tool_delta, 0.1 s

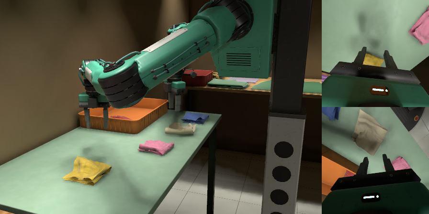R 57 360 1357, -1 100 0, 48 1 -87, 44. L -239 360 1105, 0 100 1, 100 0 -5, 54. Base. Camera 489, 0 26 97, 100 1 0

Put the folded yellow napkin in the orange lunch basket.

R486519502499500489500 L484502504499499485500 B500500500
